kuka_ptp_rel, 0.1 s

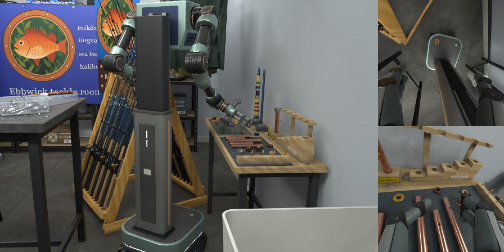R joints -50 8 105 121 70 10, 111 -473 118, 9 -85 -52, -92 -27 28, 36, tips 0 -27 145, 12 26 147, -12 26 147. L joints -46 0 126 12 -86 97, 145 191 115, -10 -20 -97, 15 -97 19, 126, tips 0 75 145, 12 -74 147, -12 -74 147. Torso joints 905. Base. Camera -1567 -993 496, 86 46 -22, 47 -88 1

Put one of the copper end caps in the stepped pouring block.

R: PTP_REL {A1 0.05, A2 -0.07, A3 0.02, A4 -0.05, A5 0.03, A6 -0.09}
R: GRIP(36.4)
L: PTP_REL {A1 0.09, A2 0.13, A3 -0.06, A4 0.12, A5 -0.04, A6 0.08}
SET_base({forward 2.0, left 0.3, turn_left 3.19})
